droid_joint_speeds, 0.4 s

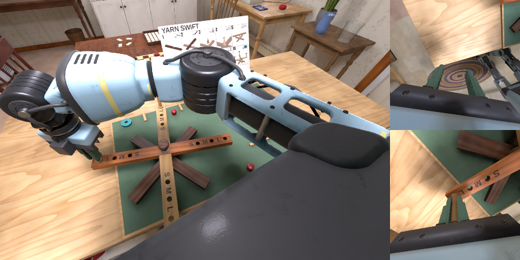R joints 114 -6 -91 66 -92 89 -70, 515 93 918, 1 0 -100, -62 -79 0, 11. L joints 109 67 -57 116 99 -115 11, 415 354 1065, 0 0 -100, -63 -77 0, 50. Torso joints 412. Base. Head -30 51. Camera 176 -38 1312, 54 -32 -78, -51 -86 0

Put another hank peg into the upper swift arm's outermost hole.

[0.00, 0.00, 0.00, 0.00, 0.00, 0.00, 0.00, 0.73, 0.00, 0.00, 0.00, 0.00, 0.00, 0.00, 0.00, 0.54, 0.000, 0.000, 0.000, 0.000, 0.00, 0.00]
